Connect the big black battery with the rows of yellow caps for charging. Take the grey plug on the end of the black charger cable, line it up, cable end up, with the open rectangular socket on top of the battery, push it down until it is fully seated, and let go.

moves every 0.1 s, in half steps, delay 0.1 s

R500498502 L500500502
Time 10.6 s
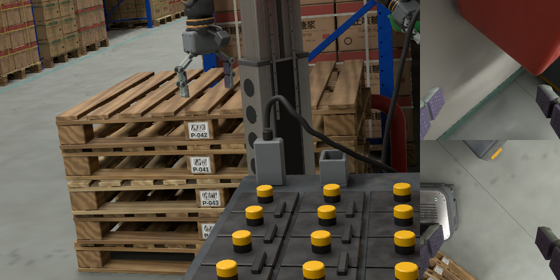C515 R489575644500600500415500447106e453472701 L652573762548561438420503440106e609491861

R506500501498502500500
R514500498494508499500
R527504491487516498500
R542508484481524497500
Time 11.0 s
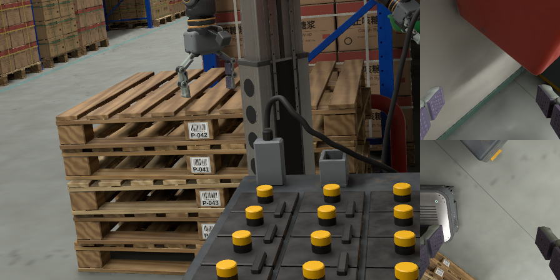C515 R491576644500600498413499450106e453474702 L652574762548561438420503440106e608491861

R554512482475530496500
R561514479473534495500
R563514479471534495500
R563516479471536495500
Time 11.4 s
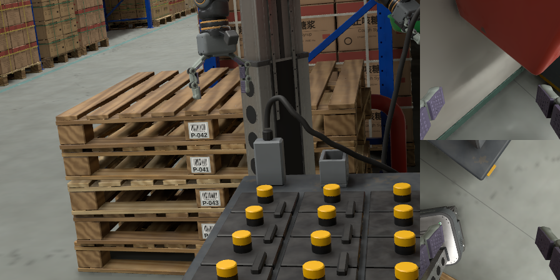C515 R499578640501599484406495466106e455488708 L652574762548561438420503440106e608491861

R564516481471536495500
R564516481471536495500
R562518481471536495500
R561518479471536497500
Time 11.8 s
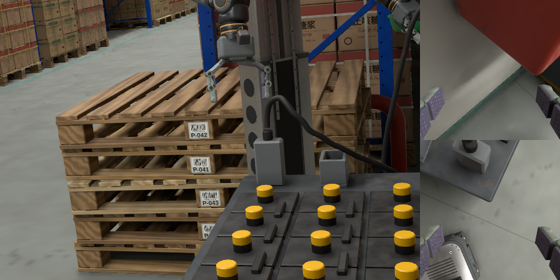C515 R509581637499595468401494487106e463505717 L652574762548561438420503440106e608491861

R559520479471536497500
R559520477471536497500
R555524476471534495500
R550524473471534495500
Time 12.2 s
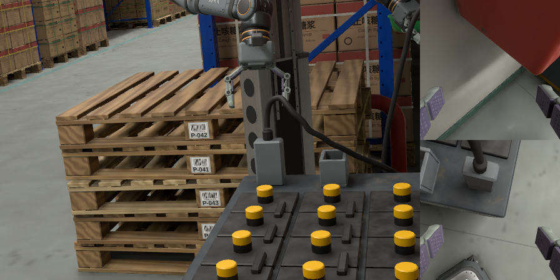C515 R519585633493589455400496508106e478519724 L652574762548561438420503440106e608491861

R538522473475528496500
R524518477481522497500
R512512486
R503506493494506499500
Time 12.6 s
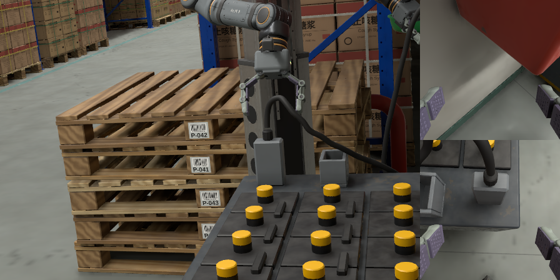C515 R524588629487583446403500522106e489525727 L653574762548561438420503440106e608491861

hold
hold
hold
hold
hold
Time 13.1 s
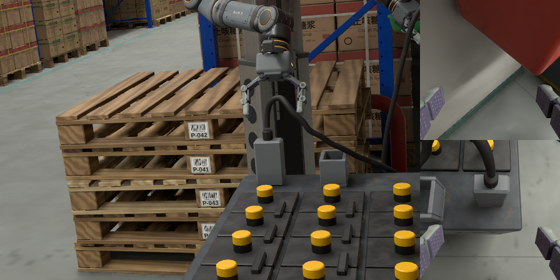C515 R524589629487583445403500523106e490526727 L653574762548561438420503440106e608491861

hold
R498498500
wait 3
R496506489
R491514473
R487526451
R482534436500500500492
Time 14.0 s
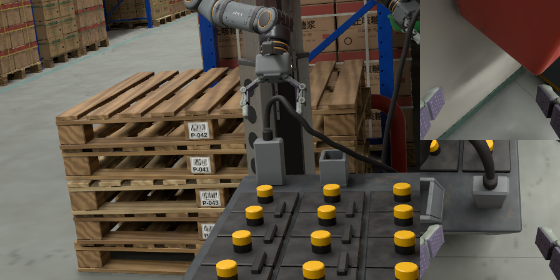C515 R523590626487583445403500523106e491526725 L653574762548561438420503440106e608491861

R482540432 L500498500
R482540436500500500484
R486534446
R488528457
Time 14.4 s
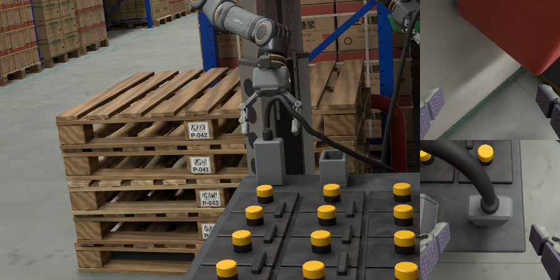C515 R521597615487583446403500523090e496525716 L653574762548561438420503440106e609491861

R493520471
R495514481
R496506489
hold
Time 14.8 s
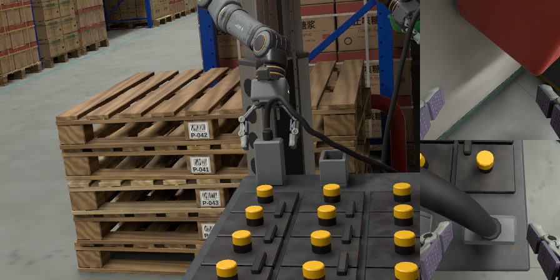C515 R519601610487583446403500523090e499524711 L653574762548561438420503440106e609491861

hold
R500498502500500500460
R500498502500500500460
R500498502500500500460
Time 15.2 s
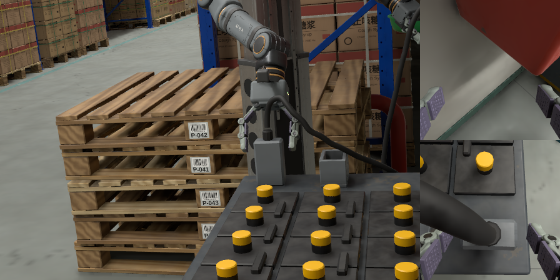C515 R519601609487583446403500523088e500524711 L653574762548561438420503440106e609491861

R500498502500500500460
R498498502500500500460
R498498502500500500460
R498498502500500500490
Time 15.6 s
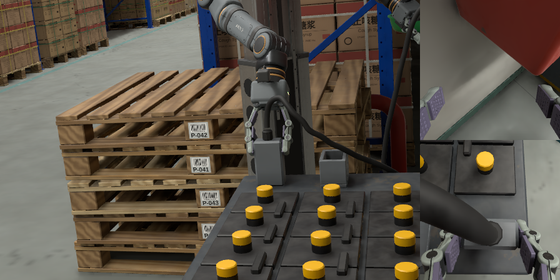C515 R519601609487583446403500523060e500524711 L653574762548561438420503440106e609491861

R498498502500500500490
R498498502500500500490
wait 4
R498482500500494500500
R500466500500484500500
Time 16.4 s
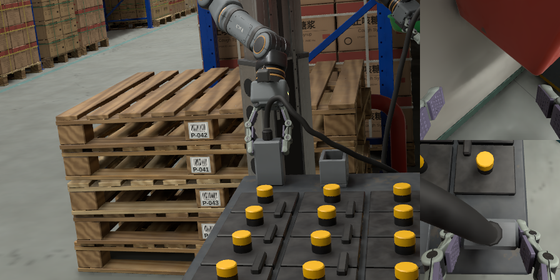C515 R519601610487583446403500523059e499524711 L653574762548561438420503440106e609491861

R502450500500470500500
R504446501500460500500
R507444503500452500500
R511444502498448500500
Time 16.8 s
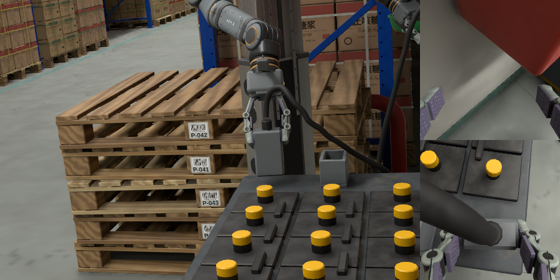C515 R520593609497583445400499504059e491522713 L653574762548561438420503440106e609491861

R516444499498448498500
R522448498500448498500
R530454497500448498500
R536460496500446500500
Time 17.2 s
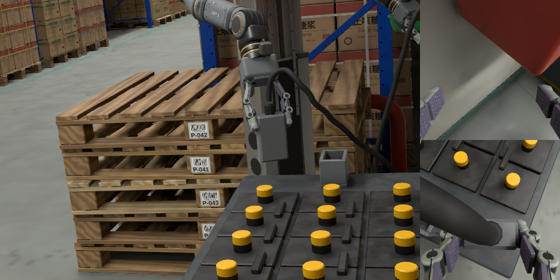C515 R523585609514583446403500475059e483518712 L653574762548561438420503440106e609491861

R542466495500446500500
R546470494500448500500
R550476495500448498500
R550480495500448498500
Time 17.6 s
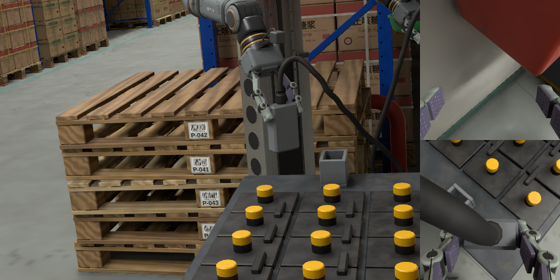C515 R530581608528583453415500448059e483516708 L653574762548561438420503440106e609491861

R550484495500448498500
R552488495500446498500
R552490495500446500500
R552492495500446500500
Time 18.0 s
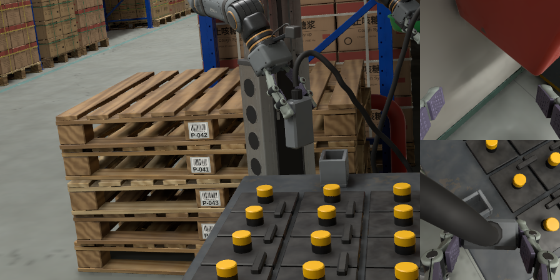C515 R538580606541583463433500425059e488516702 L653574762548561438420503440106e609491861

R552494495498448500500
R552498497500448500500
R550502495500448500500
R548506495500448500500
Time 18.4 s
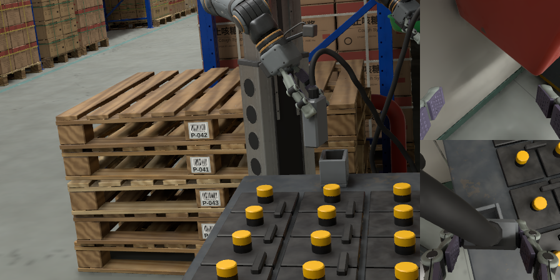C515 R547580605550583477457500409059e498515695 L653574762548561438420503440106e609491861

R540512497500458500500
R533516500500468500500
R519512503
R509504504498490500500
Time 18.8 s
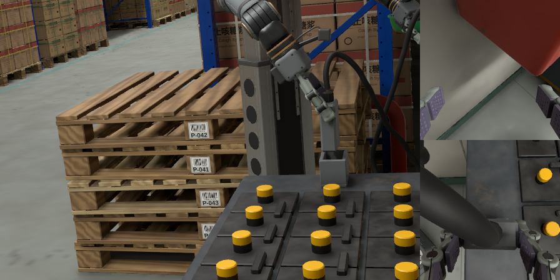C515 R553583604554583487476501403059e507511688 L653574762548561438420503440106e609491861

R501498504
hold
hold
hold
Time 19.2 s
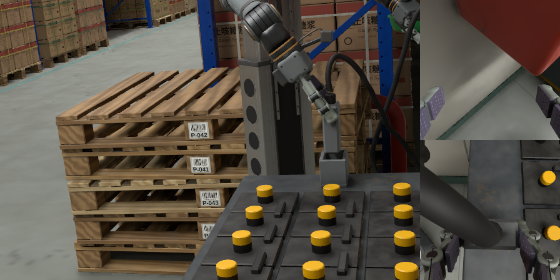C515 R553583604554583487477500403059e507511688 L652574762548561438420503440106e609491862

hold
hold
R501494506500496500500
hold
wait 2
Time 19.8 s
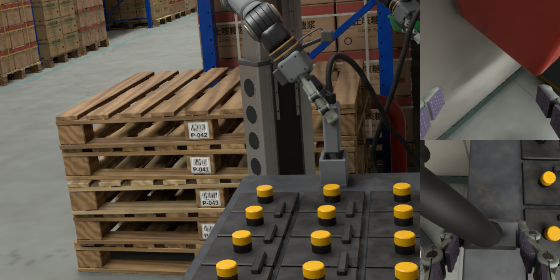C515 R553583604554583488478500402059e507511688 L653574762548561438420503440106e609491861

hold
R501500504 L501504504
R501512504e500516500 L501516504e500518500
R499530504e500534500 L501534504e500536500
R499550504e502548498 L498552502e496554499
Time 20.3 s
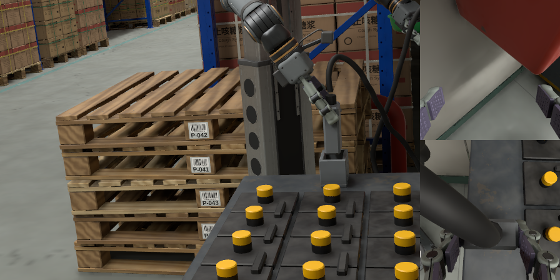C515 R553586605554583488478500402059e508513688 L653576762548561438420503440106e608493861

R498560502e505552495 L498564502e491564496
R500560502e505554495 L498564502e493564497
R500558502e504556497 L500560502e498560498
R499546504e496558501 L500548502e509552503
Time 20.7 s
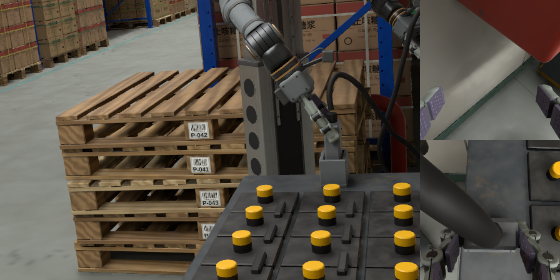C515 R553596604554583488478500402059e508522687 L652586762548561438420503440106e607503861

R499530504e494548503 L501532504e515538505
L501516504
hold
hold
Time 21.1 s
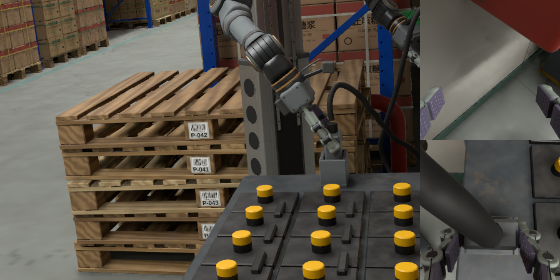C515 R553599604555583488478500402059e507528688 L653591762548561438420503441106e609508862

hold
hold
hold
hold
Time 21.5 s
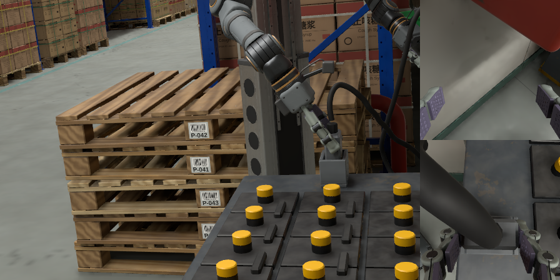C515 R553599604555583488478500402059e507528688 L653591762548561438420503440106e609508861

R499502504
R501500504500500502523
hold
hold
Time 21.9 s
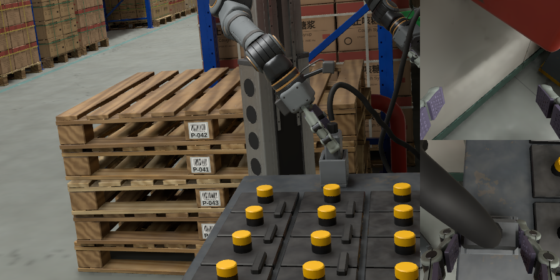C515 R553599604554583488478500403067e507529688 L653591762548561438420503440106e609508861

hold
hold
hold
R496496503500500500524
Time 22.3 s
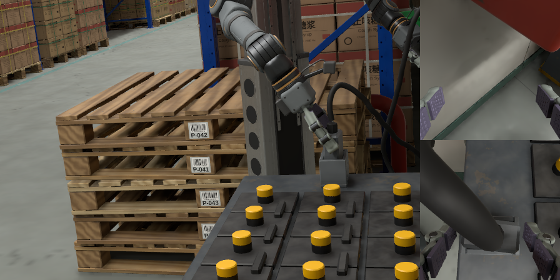C515 R553599605554583488478500402083e507529688 L653591762548561438420503440106e609508862

R489486504
R475474507
R450454513
R426434517
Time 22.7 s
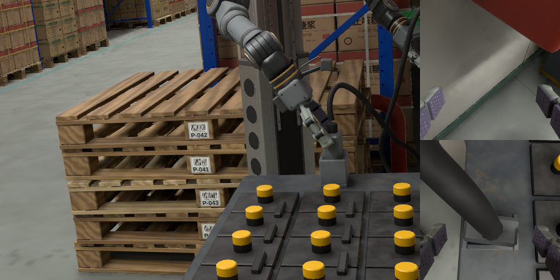C515 R550596605554583488478500403106e503529690 L653591762548561438420503440106e609508862

R407422525
R401420526
R415432525
R436448519
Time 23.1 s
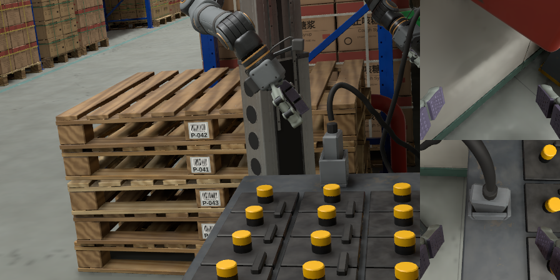C515 R535584609554583487477500403106e485526694 L652591762548561438420503440106e609508862

R464468513
R483484507
hold
hold
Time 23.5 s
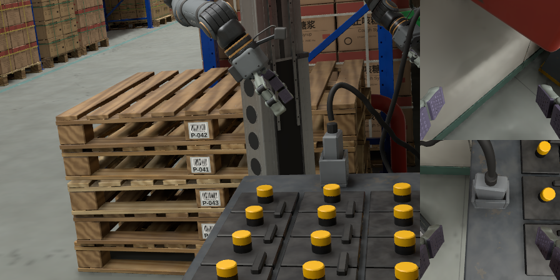C515 R530580610554583488478500402106e480523695 L653591762548561438420503440106e609508861

hold
hold
hold
hold
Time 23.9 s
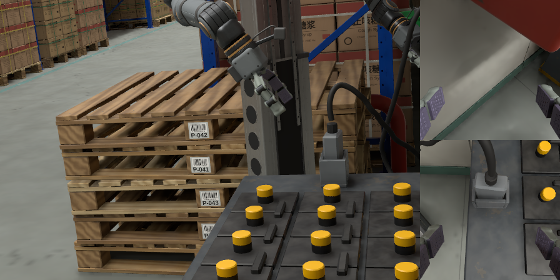C515 R530580610554583488478500402106e480523695 L653591762548561438420503440106e609508861

hold
hold
hold
hold
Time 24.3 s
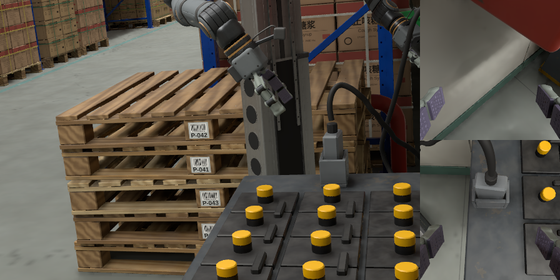C515 R530580610554583488478500402106e480523695 L653591762548561438420503440106e609508861

done
